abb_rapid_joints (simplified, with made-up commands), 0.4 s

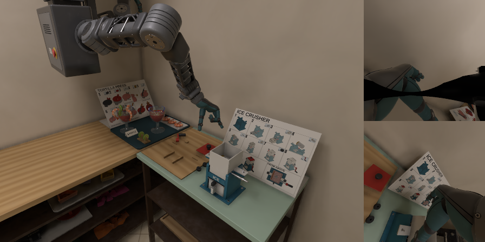R joints -39 103 -2 120 28 -60 76, 395 -524 1114, -20 -41 -89, 95 -30 -8, 72, tips 15 -12 123, 15 106 124, 6 44 74, -10 40 67. L joints 104 -20 53 87 -64 -115 -54, 532 393 1635, 0 0 -100, -100 0 0, 96, tips 15 12 123, 21 -106 124, 4 -106 125, -13 -107 122. Torso joints 707. Base. Camera -263 -1113 1551, 57 70 -42, 77 -63 0
T_ROB_R: MoveAbsJ [-38.7,103.1,-2.2,119.5,28.1,-60.2,75.7], v10, fine, tool0;
T_ROB_R: g_MoveTo 72.0;
T_ROB_R: Set_thumb [14.6,-12.2,123.0];
T_ROB_R: Set_index [15.2,105.6,123.7];
T_ROB_R: Set_middle [6.0,44.0,74.4];
T_ROB_R: Set_ring [-10.0,39.9,66.6];
T_ROB_L: MoveAbsJ [103.6,-19.7,53.0,87.0,-64.0,-115.2,-54.1], v10, fine, tool0;
T_ROB_L: g_MoveTo 96.0;
T_ROB_L: Set_thumb [15.0,12.0,123.1];
T_ROB_L: Set_index [21.1,-105.6,124.2];
T_ROB_L: Set_middle [4.0,-106.2,125.3];
T_ROB_L: Set_ring [-12.6,-106.9,121.5];
Set_torso [706.9];
Set_base [0.0,0.0,0.0];

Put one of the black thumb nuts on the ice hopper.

T_ROB_R: MoveAbsJ [-37.1,96.1,0.1,119.1,28.1,-60.8,69.1], v80, fine, tool0;
T_ROB_R: g_MoveTo 72.5;
T_ROB_R: Set_thumb [14.6,-12.2,123.3];
T_ROB_R: Set_index [15.3,105.9,123.9];
T_ROB_R: Set_middle [6.0,44.0,74.3];
T_ROB_R: Set_ring [-10.0,40.0,65.9];
T_ROB_L: MoveAbsJ [103.5,-19.8,53.0,87.2,-64.0,-115.2,-54.2], v10, fine, tool0;
Set_base [-0.2,0.0,0.0];
